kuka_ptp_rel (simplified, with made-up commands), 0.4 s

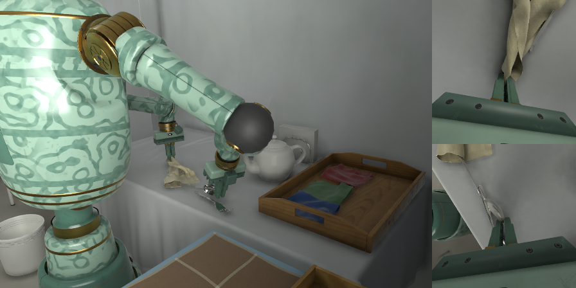R joints 31 61 -64 115 74 -61 -5, 348 -225 28, 12 36 -92, 94 -34 -1, 6. L joints 54 29 -74 84 85 -94 -33, 462 146 17, -2 -5 -100, -92 40 -1, 4. Torso joints 346. Base. Camera -332 -884 495, 68 66 -31, 69 -72 -5

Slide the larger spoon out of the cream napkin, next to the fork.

R: PTP_REL {A1 -0.54, A2 1.82, A3 0.49, A4 -0.61, A5 1.22, A6 2.14, A7 -2.07}
R: GRIP(5.8)
L: GRIP(4.4)
